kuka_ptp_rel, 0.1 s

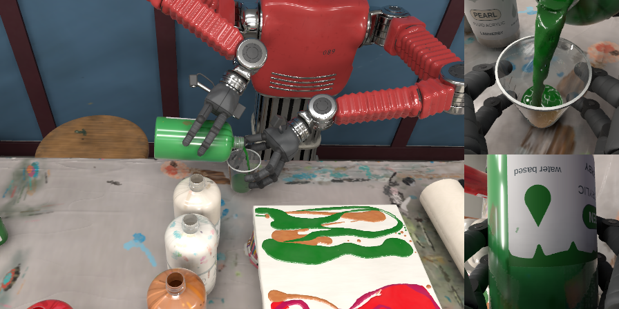R joints -21 137 42 131 -116 86 88, 570 -329 140, 63 -52 -58, -72 -8 -69, 82, tips 19 -48 146, 18 50 146, -18 42 146, -18 -40 146. L joints 110 13 -102 107 -151 32 -19, 558 -214 54, 43 -80 -42, -88 -47 -1, 62, tips 18 40 146, 18 -38 147, -18 -35 147, -18 37 146. Torso joints 202. Camera 1253 -296 752, -73 6 -68, 3 100 5

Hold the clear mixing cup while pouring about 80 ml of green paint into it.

R: PTP_REL {A1 -0.16, A2 0.44, A3 -0.11, A4 -0.02, A5 -0.21, A6 0.25, A7 0.24}
R: GRIP(67.0)
L: GRIP(47.4)
